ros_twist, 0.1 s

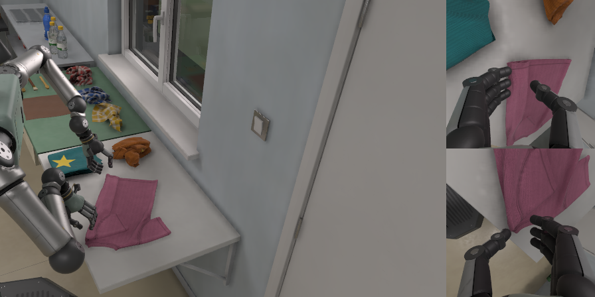R 316 -62 841, 41 -10 -90, 87 -24 43, 33, tips 0 -26 145, 23 25 147, 0 24 146, -23 24 146. L 414 292 840, 42 -11 -90, 87 -23 43, 33, tips 0 26 145, 23 -24 146, 0 -24 146, -23 -24 146. Base. Camera 321 -1326 2049, 31 77 -55, 95 -29 12

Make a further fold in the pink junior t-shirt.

right_twist: {linear: {x: 0.010, y: 0.002, z: 0.096}, angular: {x: 0.12, y: 0.34, z: 0.01}}
right_gripper: {position: 0.033}
right_thumb: {thumb_x: 0.000, thumb_y: 0.000, thumb_z: 0.000}
right_index: {index_x: 0.000, index_y: 0.000, index_z: 0.000}
right_middle: {middle_x: 0.000, middle_y: 0.000, middle_z: 0.000}
right_ring: {ring_x: 0.000, ring_y: 0.000, ring_z: 0.000}
left_twist: {linear: {x: 0.013, y: 0.003, z: 0.099}, angular: {x: 0.15, y: 0.35, z: -0.01}}
left_gripper: {position: 0.032}
left_thumb: {thumb_x: 0.000, thumb_y: 0.000, thumb_z: 0.000}
left_index: {index_x: 0.000, index_y: 0.000, index_z: 0.000}
left_middle: {middle_x: 0.000, middle_y: 0.000, middle_z: 0.000}
left_ring: {ring_x: 0.000, ring_y: 0.000, ring_z: 0.000}
cmd_vel: {linear: {x: 0.000, y: 0.000}, angular: {z: 0.00}}
